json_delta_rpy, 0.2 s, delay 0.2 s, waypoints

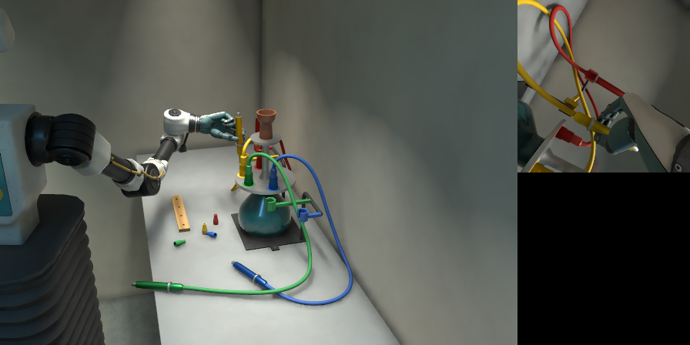R 521 -550 265, -57 -81 -15, 82 -58 0, 15, tips 15 29 125, 22 59 127, 6 59 125, -10 43 56, -22 42 51. Base. Camera -1075 -618 922, 90 0 -44, 0 -100 1

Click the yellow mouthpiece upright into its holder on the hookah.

{"arm": {"position": {"x": 4.5, "y": -16.5, "z": -15.7}, "rotation": {"roll": -0.5, "pitch": 0.8, "yaw": 0.1}, "grip": 0.00, "thumb": {"thumb_x": 3.6, "thumb_y": 31.0, "thumb_z": -12.0}, "index": {"index_x": -1.8, "index_y": -19.1, "index_z": -7.4}, "middle": {"middle_x": -0.5, "middle_y": -12.5, "middle_z": -5.8}, "ring": {"ring_x": -0.1, "ring_y": -0.7, "ring_z": 0.4}, "little": {"little_x": 0.3, "little_y": 0.0, "little_z": 0.0}}, "base": {"forward": 0.8, "left": 0.2, "turn_left": 0.0}}
